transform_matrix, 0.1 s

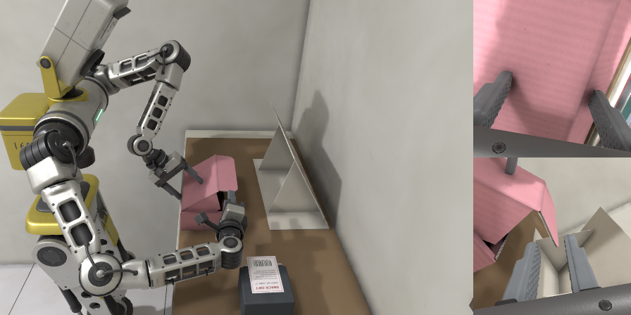R 480 -143 147, 6 100 -1, 25 -1 97, 26. L 361 -20 99, 67 -1 -74, -74 1 -67, 80. Base. Camera 391 -981 808, 10 85 -52, 99 -9 6
right matrix: -0.965 0.254 0.064 0.480 0.064 -0.006 0.998 -0.143 0.253 0.967 -0.011 0.147; gripper: 0.026
left matrix: -0.013 -0.740 0.673 0.361 -1.000 0.008 -0.009 -0.020 0.001 -0.673 -0.740 0.099; gripper: 0.080
base: 0.000 0.000 0.000

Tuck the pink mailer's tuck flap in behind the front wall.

right matrix: -0.854 0.519 0.033 0.491 0.068 0.049 0.996 -0.147 0.515 0.853 -0.077 0.163
left matrix: -0.014 -0.743 0.669 0.361 -1.000 0.009 -0.011 -0.020 0.002 -0.669 -0.743 0.098
